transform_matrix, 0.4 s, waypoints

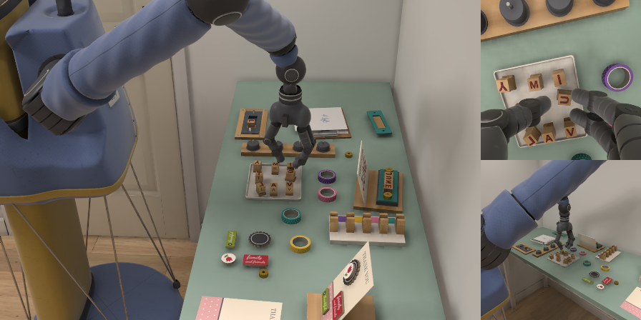R 633 -98 73, -1 0 -100, 95 -32 -1, 26, tips 0 -25 177, 15 23 178, -15 24 178. Base. Camera 575 -1554 985, -4 84 -53, 100 3 -4
matrix: 0.325 0.946 -0.009 0.633 0.946 -0.325 0.004 -0.098 0.001 -0.010 -1.000 0.073; gripper: 0.026; thumb: 0.000 -0.025 0.177; index: 0.015 0.023 0.178; middle: -0.015 0.024 0.178
base: 0.000 0.000 0.000

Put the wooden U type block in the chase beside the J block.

matrix: 0.328 0.945 -0.006 0.637 0.945 -0.328 -0.004 -0.108 -0.006 -0.005 -1.000 0.067; thumb: 0.000 -0.026 0.177; index: 0.015 0.024 0.179
base: 0.000 0.001 -0.001
